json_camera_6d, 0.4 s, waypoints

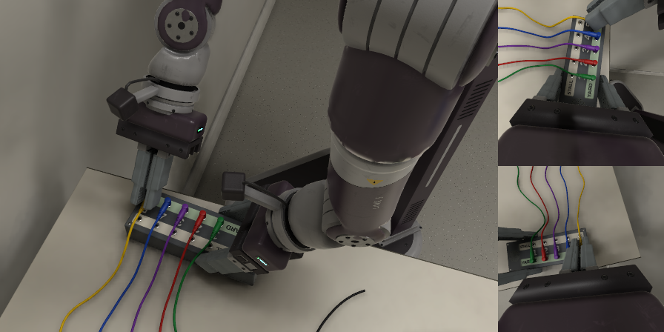R -132 38 709, -27 91 31, -92 -33 19, 8. L -36 92 704, -64 23 73, 37 -75 55, 65. Camera 1460, 5 -58 -81
{"right": {"position": [-0.132, 0.038, 0.709], "rotation": [-0.275, 0.239, -0.931, -0.924, -0.333, 0.187], "gripper": 0.008}, "left": {"position": [-0.036, 0.092, 0.704], "rotation": [-0.677, -0.624, -0.390, 0.368, -0.746, 0.555], "gripper": 0.065}}

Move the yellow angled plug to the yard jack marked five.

{"right": {"position": [-0.133, 0.036, 0.711], "rotation": [-0.275, 0.240, -0.931, -0.924, -0.335, 0.187], "gripper": 0.022}, "left": {"position": [-0.036, 0.091, 0.703], "rotation": [-0.666, -0.629, -0.401, 0.367, -0.744, 0.558], "gripper": 0.084}}
